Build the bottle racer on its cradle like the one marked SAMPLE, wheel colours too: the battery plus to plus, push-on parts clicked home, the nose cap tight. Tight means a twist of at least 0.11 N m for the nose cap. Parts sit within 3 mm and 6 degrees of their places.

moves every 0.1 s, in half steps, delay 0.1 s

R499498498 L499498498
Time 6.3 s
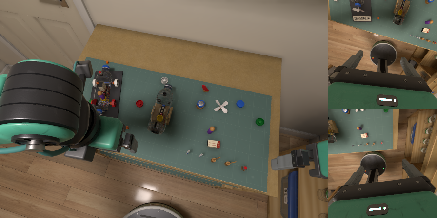C568 R565592258500600500599500484110e610525177 L466599271500600500599500485110e374558259

B502501496
B508504484
B515508468
R499500502 L499502502 B522512454
B527515443
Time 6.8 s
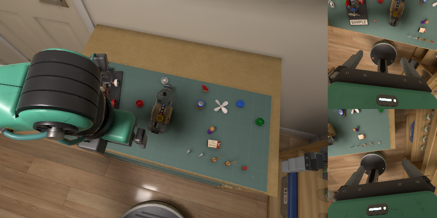C568 R571592256500600500597500478110e610525174 L473598275500600500598500478110e379558267

B532517435
B534517430
B533517430
B531516434
B528514442
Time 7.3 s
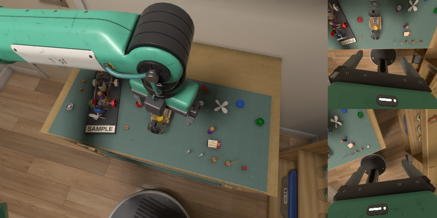C568 R588592249500600500590500456110e607525158 L497599290500600499590500457110e406558305

B523512452
R497498497 B516509465
B508505481
hold
hold
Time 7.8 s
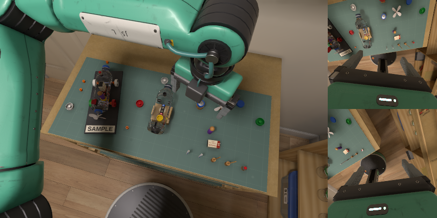C568 R600593241500600500582500443110e604525148 L516599296500600499582500443110e429558325

hold
hold
hold
R498494501 L498494501
R497480497e501482504 L497480497e502484499
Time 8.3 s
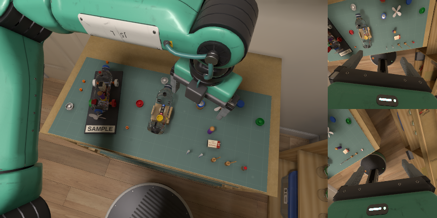C568 R599592241500600500582500443110e604525148 L516599295500600499582500443110e429558325

R497462497e501464504 L497464497e502466501
R497452497e502456506 L497452497e502456499
R498448499e499456504 L498448499e502458499
R498450499e499458504 L498450501e502460499
R498458499e502460506 L498458499e502462501
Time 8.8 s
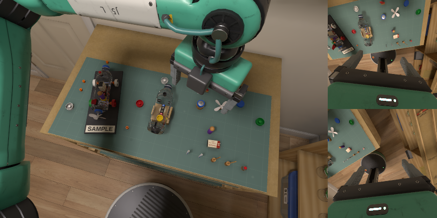C568 R599582241500600500582500443110e604517148 L516589295500600499582500443110e429549325

R498470499e504462507 L498470499e501464502
R498484499e504476507 L498486499
hold
hold
hold
